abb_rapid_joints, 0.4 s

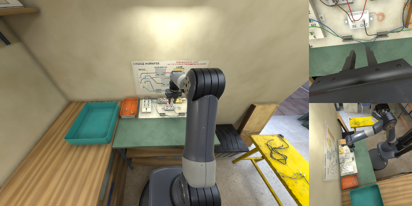R joints -2 42 69 0 68 -10, 587 18 171, 1 0 -100, 21 -98 0, 30. Torso joints 480. Base. Head 0 45. Camera 23 153 728, 71 0 -71, 0 -100 0
MoveAbsJ [-2.0,42.2,69.3,0.0,67.9,-10.2], vmax, fine, tool0;
g_MoveTo 29.9;
Set_torso [480.0];
Set_base [0.0,0.0,0.0];
Set_head [0.0,45.0];

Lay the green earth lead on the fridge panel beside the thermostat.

MoveAbsJ [-0.6,41.4,68.7,0.0,69.7,-8.8], vmax, fine, tool0;
Set_base [0.0,0.1,0.0];
Set_head [-0.2,45.0];
